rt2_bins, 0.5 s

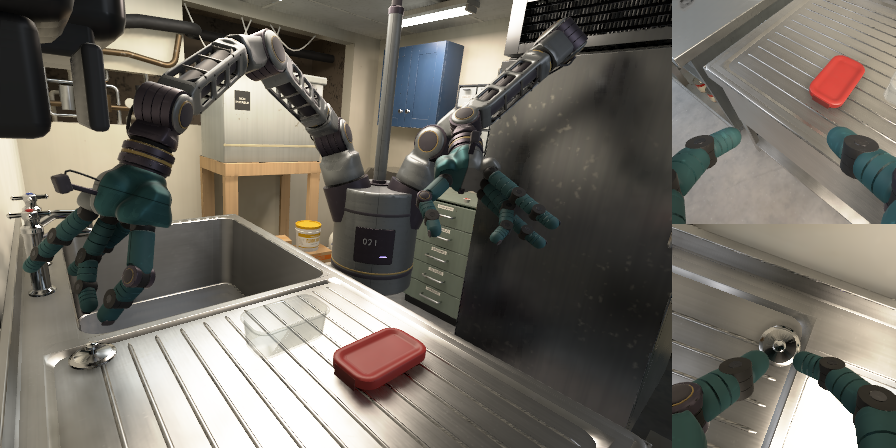R 970 -466 92, 37 -17 -91, -41 -91 0, 27, tips 0 -32 232, 37 164 207, 0 23 235, -37 164 207. L 691 181 201, 77 -8 -64, -11 -99 -2, 99, tips 0 65 231, 37 -161 210, 0 -63 234, -37 -161 210. Camera 1473 -32 407, -96 -9 -27, -11 99 7

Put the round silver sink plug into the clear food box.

0 130 131 128 128 128 128 255 128 139 126 128 120 134 128 119 124 128 119 135 128 128 128 128 128 128 129 128 128 128 128 128 128 128 128 128 128 128 128
